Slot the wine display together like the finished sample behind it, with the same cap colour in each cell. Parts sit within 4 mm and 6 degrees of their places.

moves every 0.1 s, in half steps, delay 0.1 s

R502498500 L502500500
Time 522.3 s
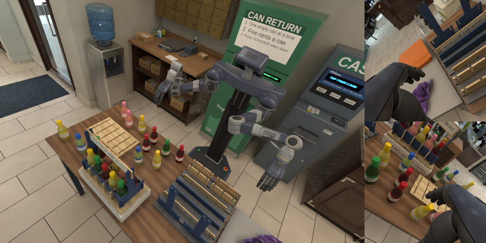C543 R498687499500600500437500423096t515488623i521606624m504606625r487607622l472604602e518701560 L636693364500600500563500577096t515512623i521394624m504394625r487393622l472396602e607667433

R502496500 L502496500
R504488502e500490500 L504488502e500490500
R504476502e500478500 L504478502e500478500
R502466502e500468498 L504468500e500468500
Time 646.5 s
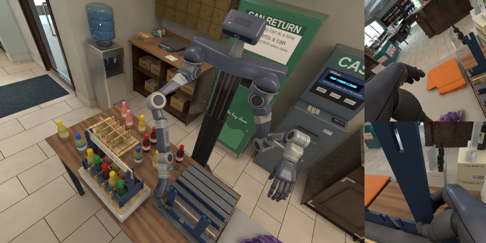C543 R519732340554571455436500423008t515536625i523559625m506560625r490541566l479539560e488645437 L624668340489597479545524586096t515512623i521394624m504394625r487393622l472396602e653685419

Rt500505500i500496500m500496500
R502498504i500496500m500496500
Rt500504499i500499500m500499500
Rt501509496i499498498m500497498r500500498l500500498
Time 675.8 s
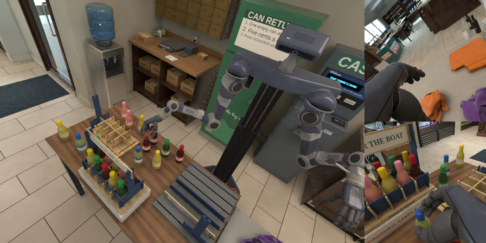C543 R481703426494573432400499508023t515528625i524566625m507566625r490541566l478539560e583693464 L683668316489597479545524586096t515512623i521394624m504394625r487393622l472396602e712685395

R546500406498472498500
R546498406498472498500
R548498408498474500500
R551498411498476500500
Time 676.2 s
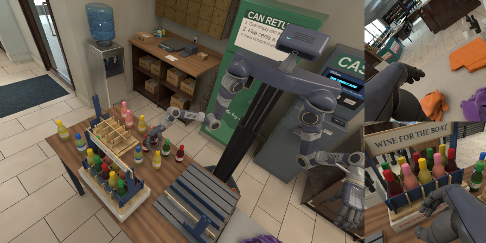C543 R493703402512572432402500483023t515528625i524566625m507566625r490541566l478539560e583693464 L683668316489597479545524586096t515512623i521394624m504394625r487393622l472396602e712685395

R553498411500476500500
R554498409500476500500
R555500411498478500500
R555498411498478500500
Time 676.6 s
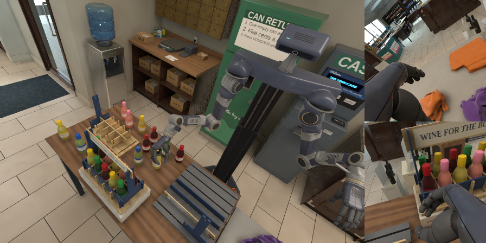C543 R505703381525572435406500465023t515528625i524566625m507566625r490541566l478539560e581693462 L684668316489597479545524586096t515512623i521394624m504394625r487393622l472396602e712685395

R555498411498478500500
R555498411498478500500
R555498411498478500500
R555498411498478500500
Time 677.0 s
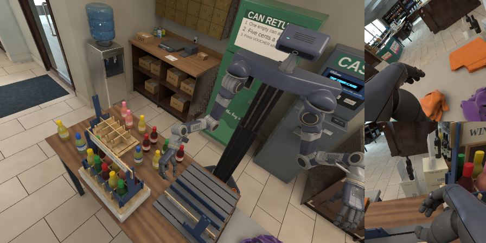C543 R518703361536571440414500449023t515528625i524566625m507566625r490541566l478539560e577692457 L684668316489597479545524586096t515512623i521394624m504394625r487393622l472396602e712685395

R555498411500480500500
R553498411500480500500
R556498409498478500500e466476454
R555498411498478500500
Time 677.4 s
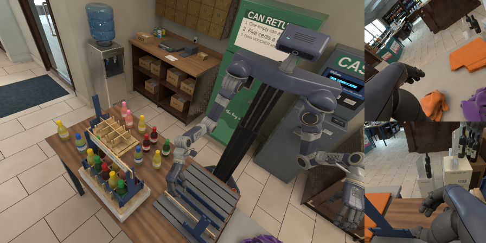C543 R531703340546571446424500436023t515528625i524566625m507566625r490541566l478539560e572688449 L684668316489597479545524586096t515512623i521394624m504394625r487393622l472396602e712685395

R553502415500480500500
R546522424498482500500
R536540439498486500500
R521544468500492500500
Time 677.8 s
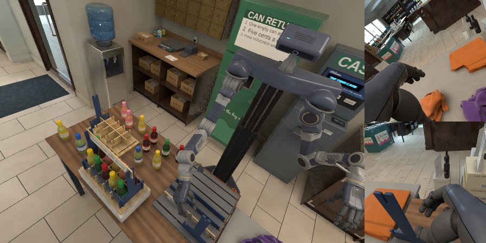C543 R542707322554571454435500424023t515528625i524566625m507566625r490541566l478539560e566682437 L684668316489597479545524586096t515512623i521394624m504394625r487393622l472396602e712685395

R507538493
R498522504
hold
R500500504
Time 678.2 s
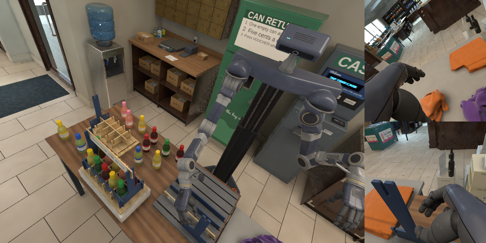C543 R544713319555571455436501423023t515528625i524566625m507566625r490541566l478539560e566680434 L684668316489597479545524586096t515512623i521394624m504394625r487393622l472396602e712685395

hold
R502502502
R506508497
R515518489
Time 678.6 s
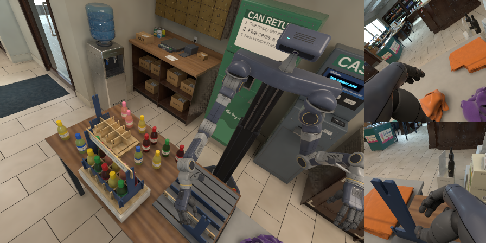C543 R545714319555571455436500423023t515528625i524566625m507566625r490541566l478539560e566680434 L684668316489597479545524586096t515512623i521394624m504394625r487393622l472396602e712685395

R524526484
R528532481
R526534481
R524530482
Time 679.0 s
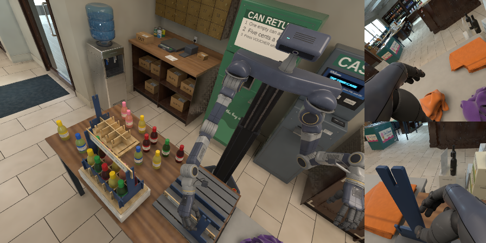C543 R549720315555571455436500423023t515528625i524566625m507566625r490541566l478539560e568679431 L684668316489597479545524586096t515512623i521394624m504394625r487393622l472396602e712685395

R520524486
R515518489
R508510497
hold
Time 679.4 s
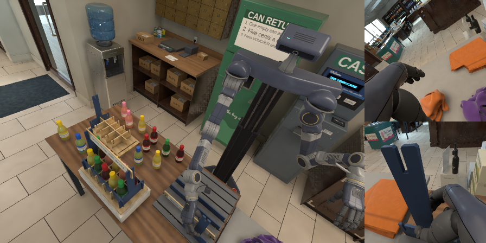C543 R554726311555571455436500423023t515528625i524566625m507566625r490541566l478539560e569677427 L684668316489597479545524586096t515512623i521394624m504394625r487393622l472396602e712685395

hold
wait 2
Rt500505500i500498501m500496500
Ri500497501m500495500
Rt500505500i500496500
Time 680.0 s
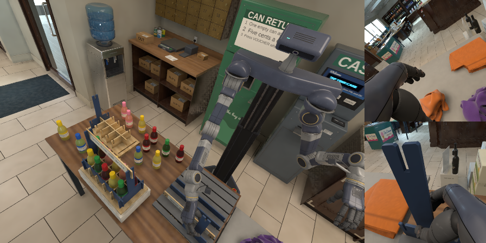C543 R554726311554571455436500423020t515530625i524565625m507564625r490541566l478539560e569677427 L684668316489597479545524586096t515512623i521394624m504394625r487393622l472396602e712685395

Rt500505500i500494500m500495500
Rt500505500i500494500m500495500
Rt500505500i500495500m500495500
Rt500505500i500494500m500495500
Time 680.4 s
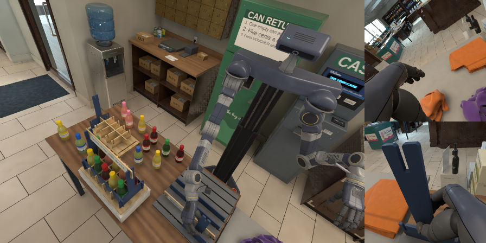C543 R554726311554571455436500423008t515536625i524559626m507558625r490541566l478539560e569677427 L684668316489597479545524586096t515512623i521394624m504394625r487393622l472396602e712685395

Rt500505500i500494500m500495500
Rt500500499i500494500m499500500
Rt500505498i499498499m499498499
Rt501512496i498496498m499496498r500500498l501500498
